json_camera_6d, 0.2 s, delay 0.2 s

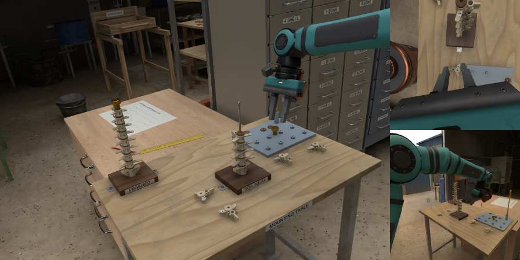R 256 -39 1037, -15 97 17, -74 -23 64, 29. Camera 605, -10 -90 -43
{"arm": {"position": [0.256, -0.039, 1.037], "rotation": [-0.659, 0.034, -0.752, -0.738, -0.225, 0.636], "gripper": 0.029}}

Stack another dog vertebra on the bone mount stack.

{"arm": {"position": [0.356, -0.003, 1.110], "rotation": [-0.591, 0.134, -0.796, -0.804, -0.181, 0.567], "gripper": 0.029}}
